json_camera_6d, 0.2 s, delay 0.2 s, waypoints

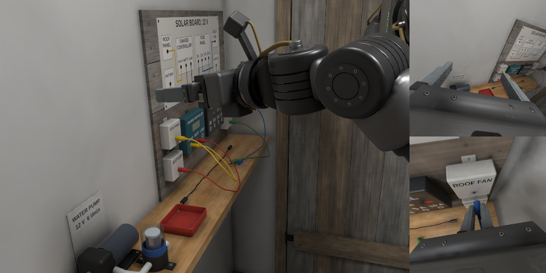R 155 -178 1616, -55 62 56, 35 -44 83, 14. L -22 -79 585, -68 -4 73, 72 -25 65, 110. Base. Camera 553, -6 -95 -31
{"right": {"position": [0.155, -0.178, 1.616], "rotation": [-0.758, -0.652, -0.029, 0.349, -0.443, 0.826], "gripper": 0.014}, "left": {"position": [-0.022, -0.079, 0.585], "rotation": [-0.155, -0.967, -0.200, 0.717, -0.250, 0.651], "gripper": 0.110}, "base": [0.000, 0.000, 0.000]}

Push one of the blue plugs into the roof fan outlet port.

{"right": {"position": [0.152, -0.178, 1.616], "rotation": [-0.758, -0.652, -0.029, 0.350, -0.443, 0.826], "gripper": 0.000}, "left": {"position": [-0.023, -0.079, 0.584], "rotation": [-0.155, -0.968, -0.200, 0.716, -0.249, 0.652], "gripper": 0.110}, "base": [0.000, 0.000, 0.001]}
